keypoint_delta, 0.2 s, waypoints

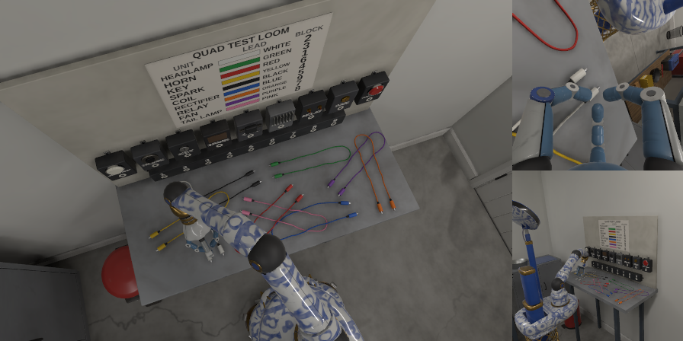R -156 1174 117, 31 77 -56, -58 -31 -75, 19, tips 0 -18 132, 15 9 132, -15 9 132. Base. Camera 1225, 0 95 32, 100 0 0

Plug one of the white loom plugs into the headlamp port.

R498514500502501504497498497t500500500i500500500m500500500 B500500500
